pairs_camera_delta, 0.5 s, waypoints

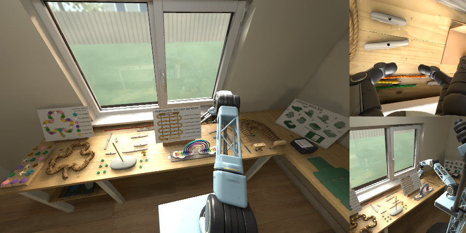R 360 65 1190, -20 89 41, -94 -6 -33, 49, tips 0 -37 159, 30 125 156, 0 35 162, -30 125 157. Base. Camera 906, 0 -76 -65

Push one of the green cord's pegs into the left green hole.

position x=+11 y=-31 z=+67 rotation rx=+27.9 ry=-26.7 rz=-17.0 grip=+1 thumb thumb_x=+0 thumb_y=+0 thumb_z=+0 index index_x=+0 index_y=+0 index_z=+0 middle middle_x=+0 middle_y=+0 middle_z=+0 ring ring_x=+0 ring_y=+0 ring_z=+0 | base forward=+0 left=+0 turn_left=+0.0
